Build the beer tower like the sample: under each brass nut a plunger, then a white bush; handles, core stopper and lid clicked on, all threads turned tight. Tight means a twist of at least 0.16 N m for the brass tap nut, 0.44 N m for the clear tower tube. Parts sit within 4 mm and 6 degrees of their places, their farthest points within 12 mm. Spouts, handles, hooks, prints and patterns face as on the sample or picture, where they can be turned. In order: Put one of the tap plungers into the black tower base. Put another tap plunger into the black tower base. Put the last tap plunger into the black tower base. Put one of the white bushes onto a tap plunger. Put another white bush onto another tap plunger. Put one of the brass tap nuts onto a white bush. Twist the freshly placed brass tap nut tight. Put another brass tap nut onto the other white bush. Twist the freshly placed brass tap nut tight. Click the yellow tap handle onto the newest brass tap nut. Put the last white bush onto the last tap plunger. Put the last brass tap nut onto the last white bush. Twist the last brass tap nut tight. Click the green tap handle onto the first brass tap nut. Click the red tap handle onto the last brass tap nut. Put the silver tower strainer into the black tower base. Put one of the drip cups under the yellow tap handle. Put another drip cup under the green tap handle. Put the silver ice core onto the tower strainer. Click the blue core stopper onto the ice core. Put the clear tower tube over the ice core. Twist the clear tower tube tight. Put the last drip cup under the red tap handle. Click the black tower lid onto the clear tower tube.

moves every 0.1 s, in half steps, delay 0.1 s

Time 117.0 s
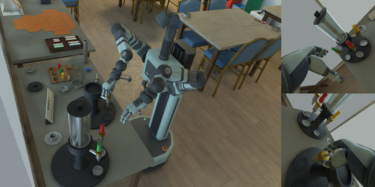C541 R487743512499600499431499428023t505522603i521556605m505558605r492535548e491672591 L522698432500600500585500553080t513510603i518411604m503411605r489410602e599664477

R502504502502502498500
R502504502t516525491r499501499
hold
Rt513520494i497490497m500491496r500501500
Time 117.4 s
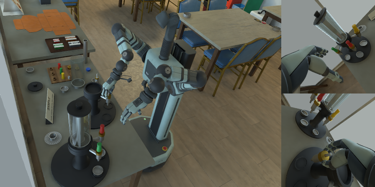C541 R487743512499600500431499428023t506522603i522556605m505557605r491536547e491672591 L522698432500600500585500553080t513510603i518411604m503411605r489410602e599664477

R504504502500492498500t504507499i499497499m500497499r501500500
R504504502500484498500t499500500i500501500m500501500r501499501
R504504502502478500500t500499500
R504502502502478500500m500501500
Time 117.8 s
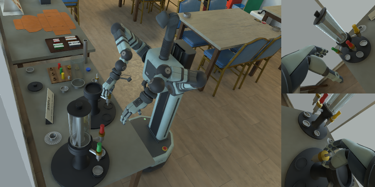C541 R487743512499600500437499422026t505520604i522558605m505559605r492535547e489672593 L522698432500600500585500553080t513510603i518411604m503411605r489410602e599664477

R502502502500478500500t500499500i500501500m500501500
R502502504500478498500t500498500i500502500m500503500
R502500504500478500500t503493500i499507500m500507500r500499502
R502500502500478500500t506492500i499509500m500509500r500499505
